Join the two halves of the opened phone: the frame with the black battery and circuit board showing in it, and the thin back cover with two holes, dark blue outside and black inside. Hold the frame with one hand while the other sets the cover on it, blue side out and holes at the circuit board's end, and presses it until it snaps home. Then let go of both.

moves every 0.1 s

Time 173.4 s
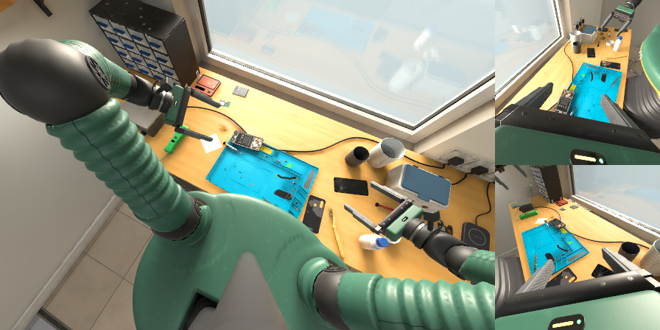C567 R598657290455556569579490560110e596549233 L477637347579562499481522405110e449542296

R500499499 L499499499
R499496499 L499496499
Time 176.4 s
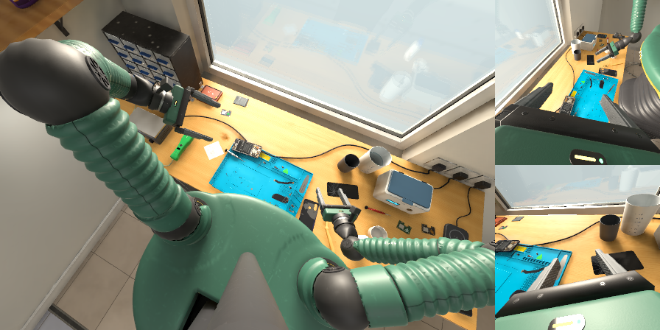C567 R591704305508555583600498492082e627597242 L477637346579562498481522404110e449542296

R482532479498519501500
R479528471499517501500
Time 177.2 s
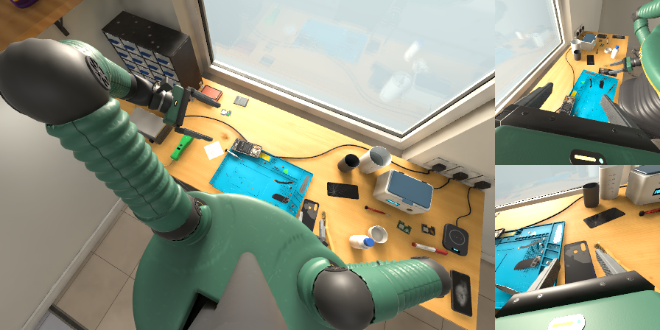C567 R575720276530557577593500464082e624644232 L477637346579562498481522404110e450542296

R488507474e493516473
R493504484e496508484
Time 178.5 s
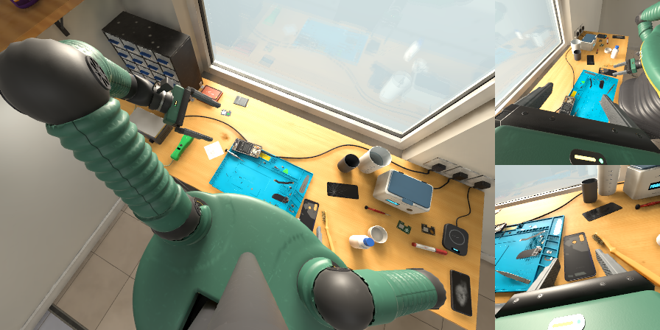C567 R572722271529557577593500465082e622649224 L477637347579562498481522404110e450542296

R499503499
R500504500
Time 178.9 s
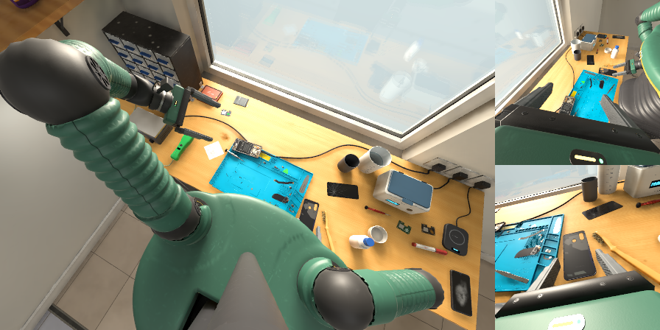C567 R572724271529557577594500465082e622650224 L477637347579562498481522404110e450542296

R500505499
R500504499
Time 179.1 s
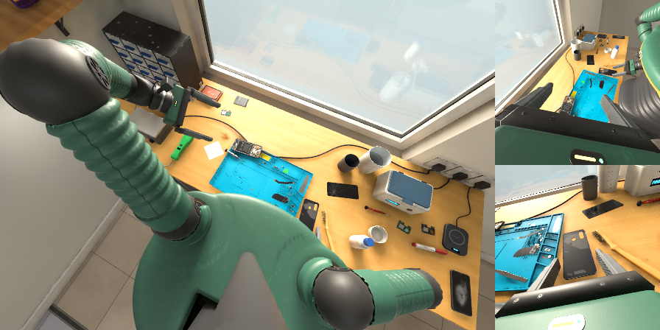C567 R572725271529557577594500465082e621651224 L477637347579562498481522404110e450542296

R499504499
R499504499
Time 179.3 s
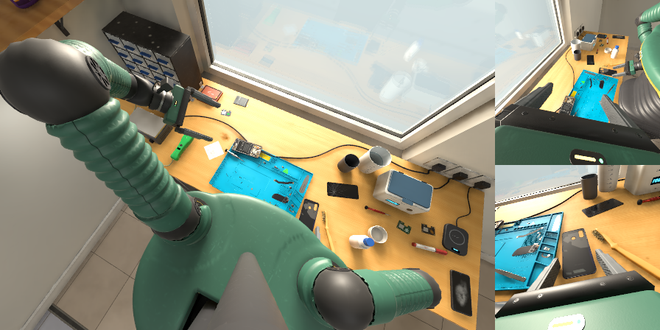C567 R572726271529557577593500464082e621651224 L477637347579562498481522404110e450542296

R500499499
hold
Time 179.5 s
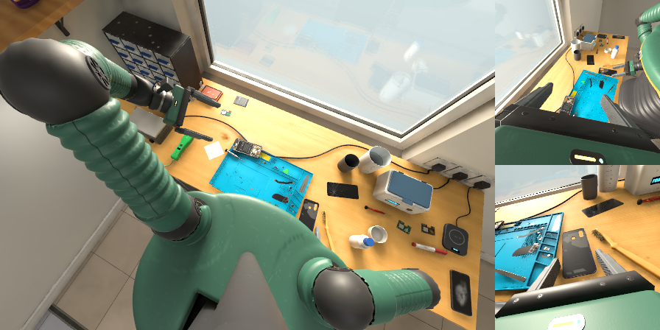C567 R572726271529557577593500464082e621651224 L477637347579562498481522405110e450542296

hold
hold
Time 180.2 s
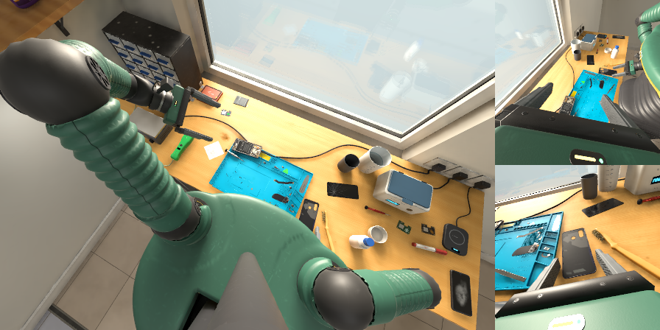C567 R572726271529557577593500465082e621651224 L477637347579562498481522405110e450542296

R500499499
hold
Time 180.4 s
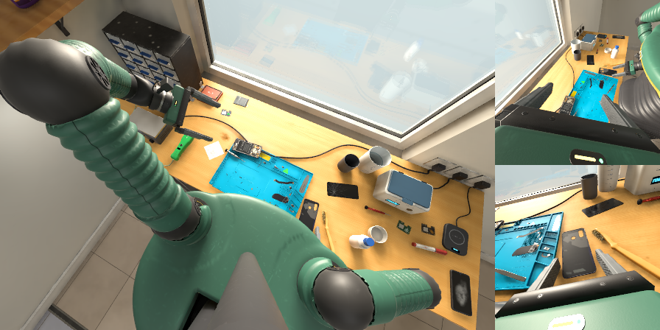C567 R572726271529557577594500465082e621651224 L477637347579562498481522405110e450542296

hold
R500499500
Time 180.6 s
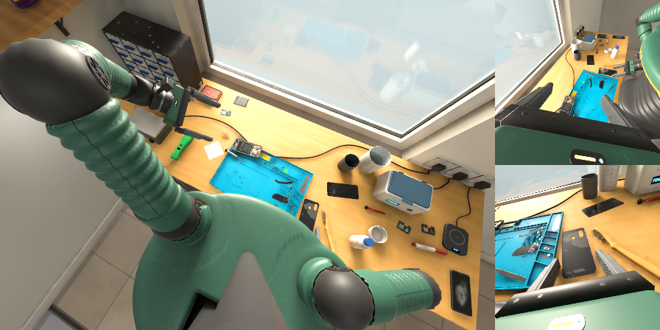C567 R572726271529557577594500465082e621651224 L477637347579562498481522404110e450542296

hold
hold
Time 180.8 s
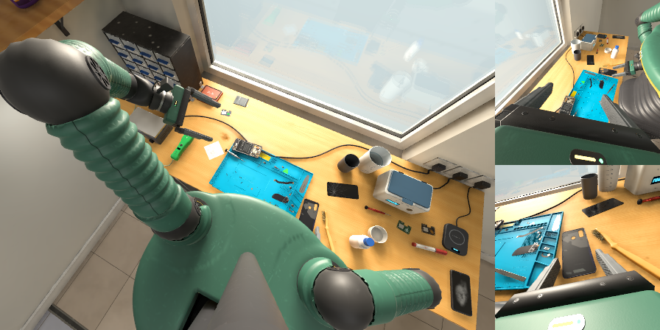C567 R572726271529557577594500465082e621651224 L477637347579562498481522405110e450542296

R500499500500500500484
hold
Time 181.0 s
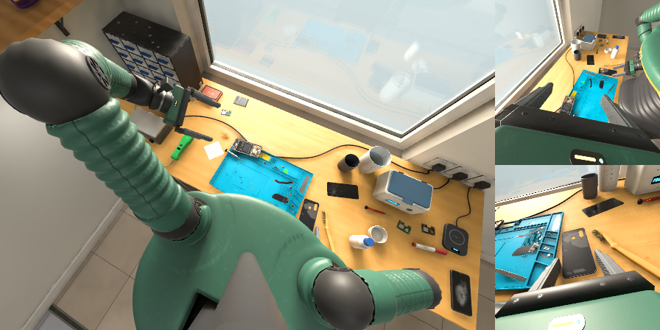C567 R572726271529557577594500465072e621651224 L477637347579562498481522404110e450542296

hold
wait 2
R500499499500501500492
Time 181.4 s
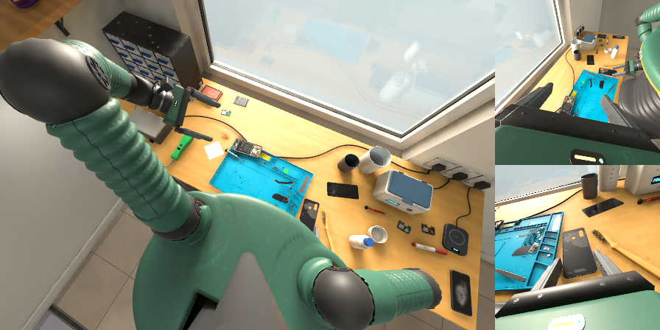C567 R572726271529557577594500465072e621651224 L477637347579562498481522404110e450542296

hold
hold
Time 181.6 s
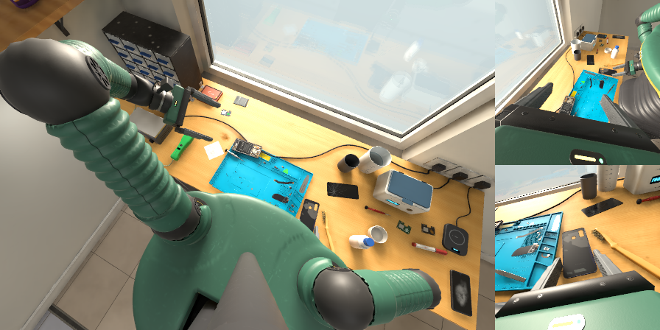C567 R572726271530557576593500464072e621651224 L477637347579562498481522404110e450542296

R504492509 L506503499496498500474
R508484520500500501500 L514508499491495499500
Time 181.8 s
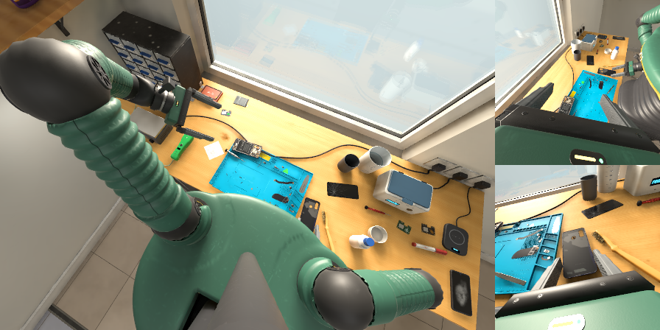C567 R574724274530557576593500464072e622650225 L479638347579561498482519403100e450542297

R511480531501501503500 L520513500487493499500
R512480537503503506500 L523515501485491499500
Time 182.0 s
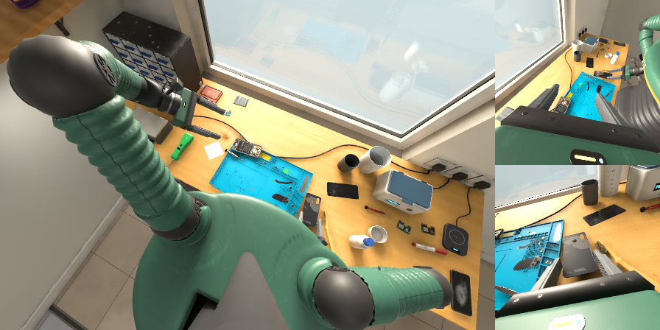C567 R576720281529558576593503463073e624645226 L484642347580560496488509401084e450543299

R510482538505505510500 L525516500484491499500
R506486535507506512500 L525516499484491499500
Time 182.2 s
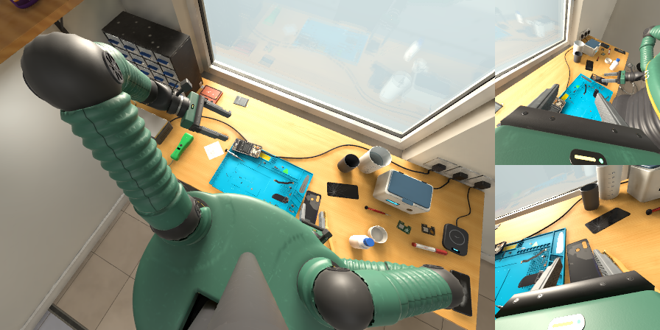C567 R578717289528557577590511459073e626641227 L489645347580559494494497400084e450545302

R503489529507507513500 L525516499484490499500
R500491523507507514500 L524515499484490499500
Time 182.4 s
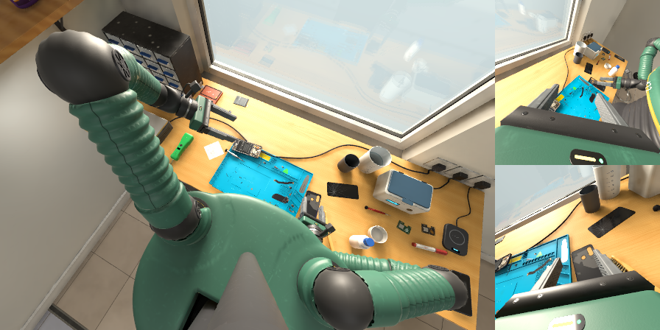C567 R578715295526556579587522455073e626639227 L494649347581558492501485401084e451547306

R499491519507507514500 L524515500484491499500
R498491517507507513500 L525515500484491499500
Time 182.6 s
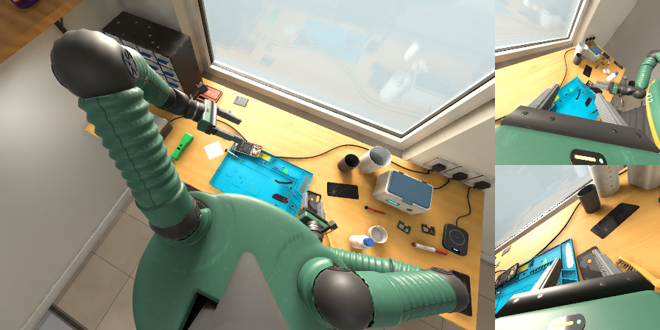C567 R578714299525555580581533452073e627639225 L499652347582556491507473404084e452549310

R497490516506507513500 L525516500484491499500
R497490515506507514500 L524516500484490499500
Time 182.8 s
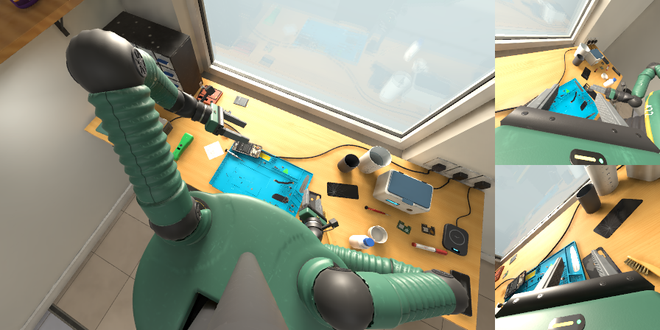C567 R577712302524554581575542449064e626640224 L505656347583554489513462409084e453551313

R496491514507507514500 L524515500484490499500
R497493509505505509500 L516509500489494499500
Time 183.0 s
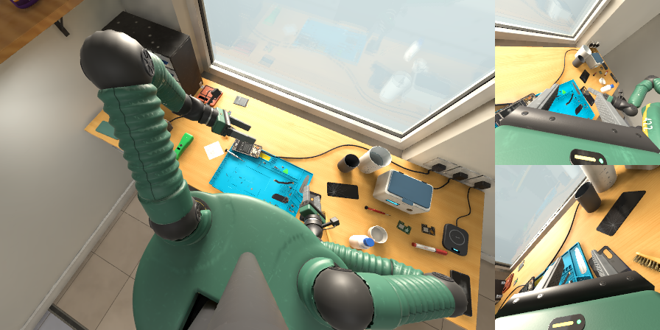C567 R577711305523552582568552448064e626640222 L510659347585552489519451415084e454554317

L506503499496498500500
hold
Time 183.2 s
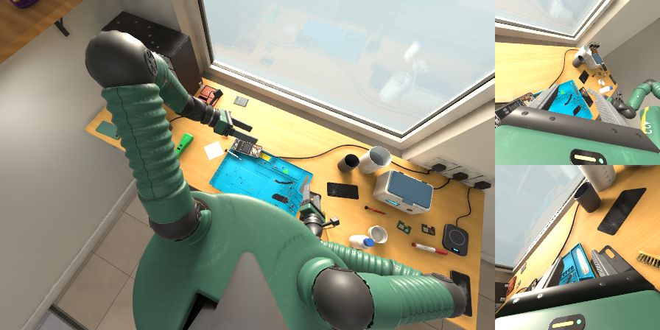C567 R577710305523552582567553448064e625641222 L510660347585552488519450416084e455555318

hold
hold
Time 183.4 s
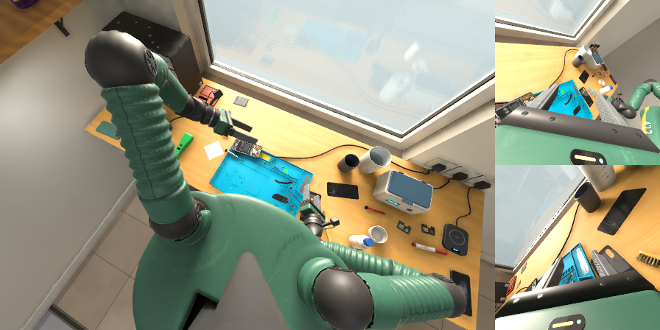C567 R577710305523552582567553448064e626641222 L510660347585552489519450416084e455555318

R500499499500500499513
R502500498498498496500
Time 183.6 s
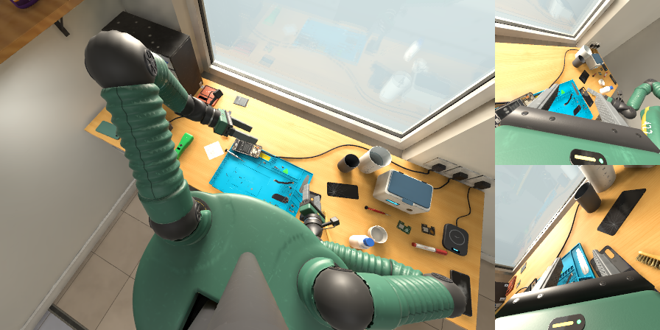C567 R577710305524552582568552448076e626641222 L510660347585552489519450416084e455555318

R503502497497496493500
R505503494496494489500
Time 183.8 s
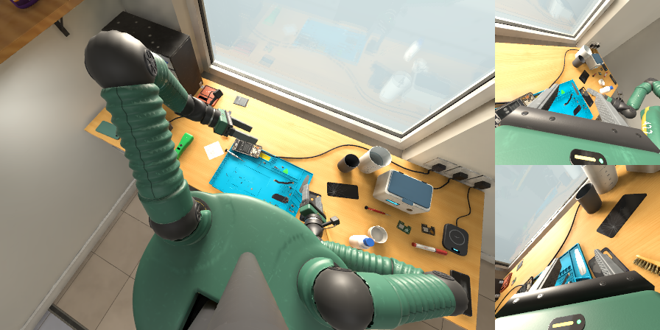C567 R578711305524553582573546449077e626640223 L510660347585552489519450415084e455555318

R506504492494493487500
R506503491494492486500
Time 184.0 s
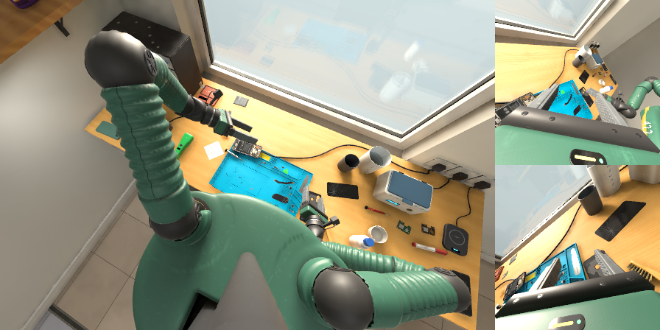C567 R579712303524554581578539451077e627638226 L510660347585552489519450415084e455555318

R505503490494492486500
R504504488494492486500
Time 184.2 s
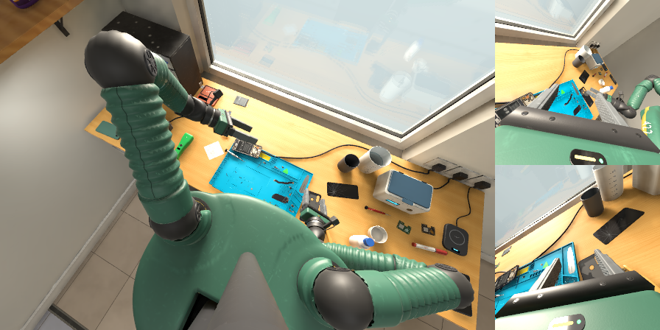C567 R580713301525555580585526455077e627636228 L510660347585552489519450415084e455555318

R504504486494492486500
R501506481494493486500
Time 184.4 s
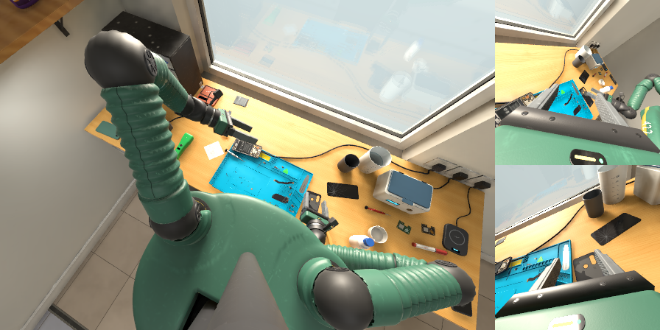C567 R581714298526555579590515459077e628635230 L510660347585552489519450415084e455555318

R498507475494493486500
R493510469495495490500
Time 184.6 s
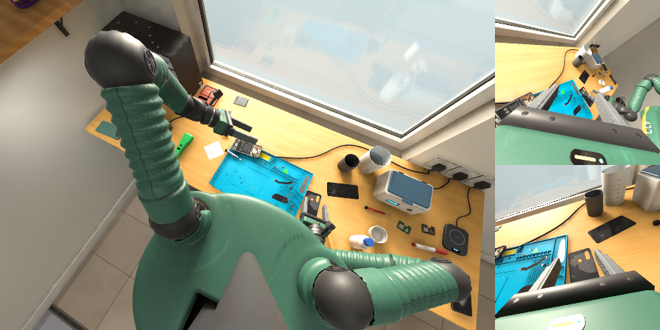C567 R580716292528556578593505464077e627636231 L510660347585552489519450415084e455555318

R489512466497497494500
R488512471499499497500
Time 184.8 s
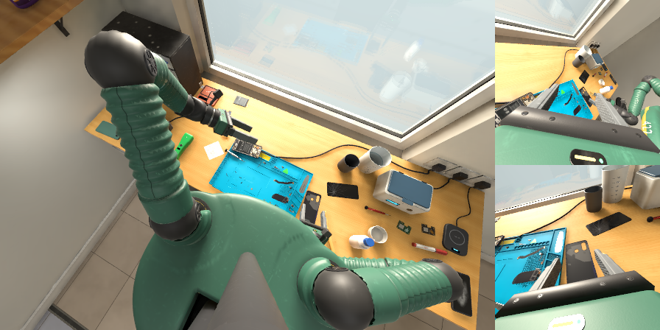C567 R578719285528557577594501465077e626640231 L510660347585552489519450415084e455555318

R490510478
R495506488
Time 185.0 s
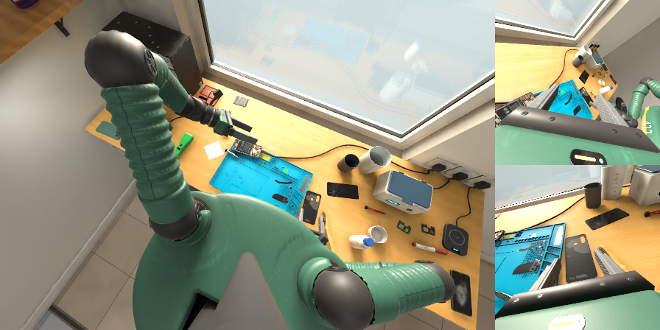C567 R576721281528556578594501465077e625644230 L510660347585552489519450415084e455555318

hold
hold
R499499500
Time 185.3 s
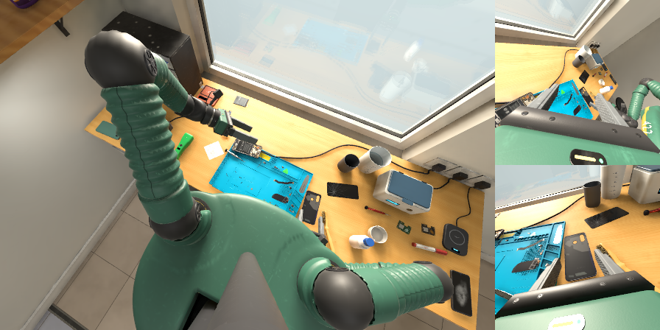C567 R576721281528556577594501465077e624644229 L510660347585552489519450415084e455555318

hold
R499500499
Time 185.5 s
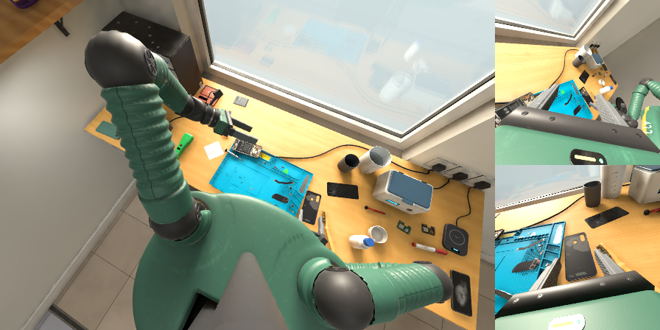C567 R576721281529557577594501465077e624645229 L510660347585552489519450415084e455555318

R499502499
R499504500
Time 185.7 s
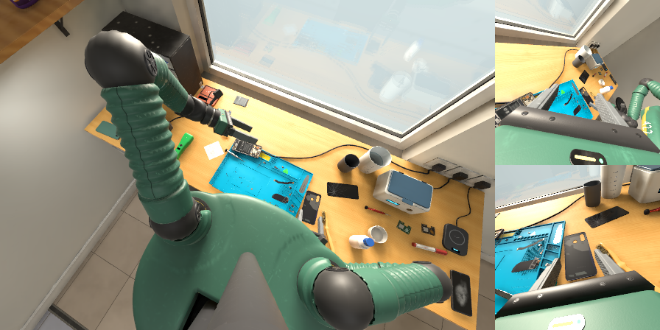C567 R576722281529557577594501465077e624645229 L510660347585552489519450415084e455555318

R500505500
R500505500
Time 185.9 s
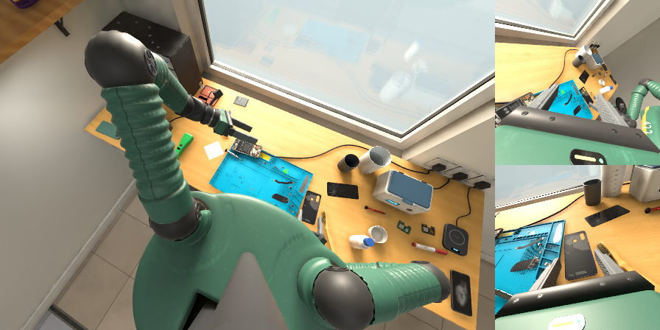C567 R576723281529556577594501465077e624646229 L510660347585552489519450415084e455555318

R499504499
R499504499
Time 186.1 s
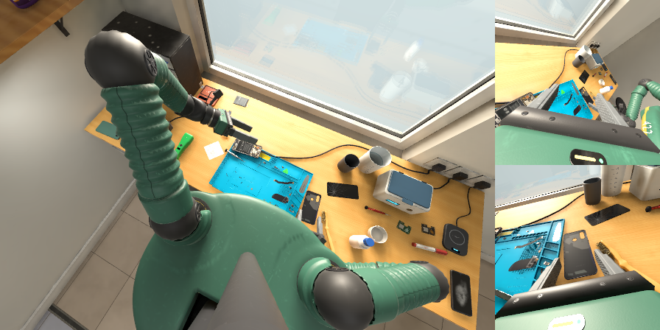C567 R576724281529556577594501465077e623647229 L510660347585552489519450415084e455555318

R500504499
R500504499
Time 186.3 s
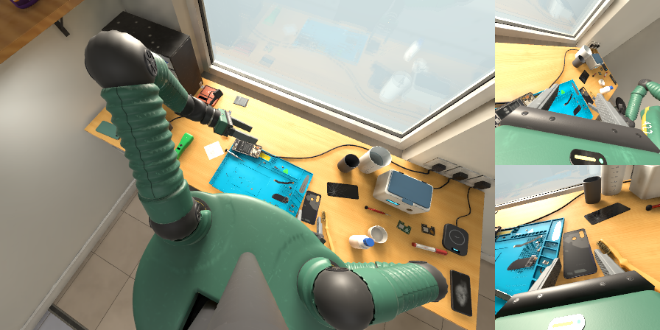C567 R576726281529556577594501465077e623647229 L510660347585552489519450415084e455555318

R499503499
R500499499
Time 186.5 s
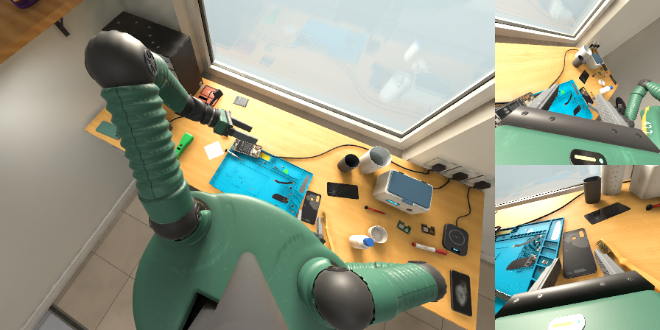C567 R576726281529556578594500465077e623648229 L510660348585552489519450415084e455555318

hold
hold
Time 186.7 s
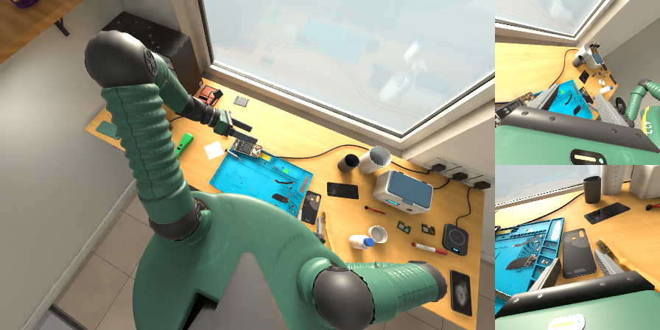C567 R576726281529556577594500465077e623647229 L510660347585552489519450415084e455555318

R499499500
hold
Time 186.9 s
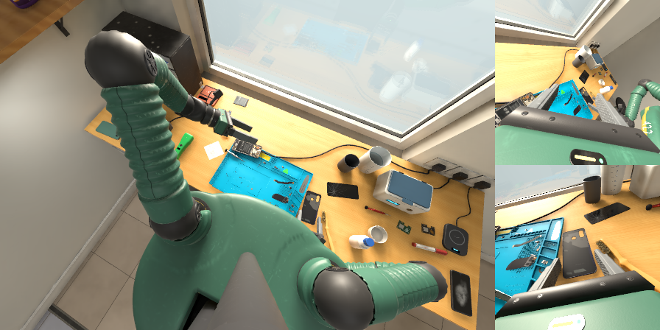C567 R576726281529556577594500465077e623647229 L510660348585552489519450415084e455555318

hold
R499499499500500500489
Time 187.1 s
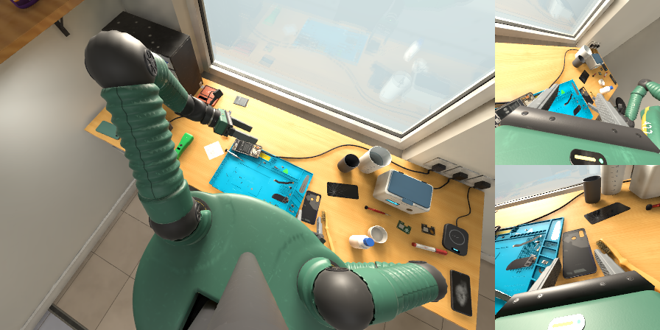C567 R576726281529556577594500465076e623647229 L510660348585552489519450415084e455555318

hold
hold
